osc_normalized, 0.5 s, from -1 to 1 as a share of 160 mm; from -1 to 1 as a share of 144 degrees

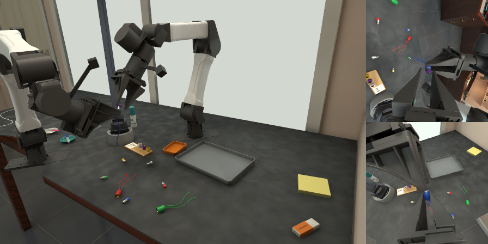R 280 9 221, -30 74 -60, 90 43 8, 13. L 268 31 238, 35 -57 -74, 18 -73 65, 27. Camera 947 42 444, -90 21 -38, 25 97 -5

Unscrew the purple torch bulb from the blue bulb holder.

[0.000, 0.000, 0.000, 0.000, 0.000, 0.000, 0.92, 0.026, 0.002, 0.018, 0.020, -0.037, -0.039, 0.29]
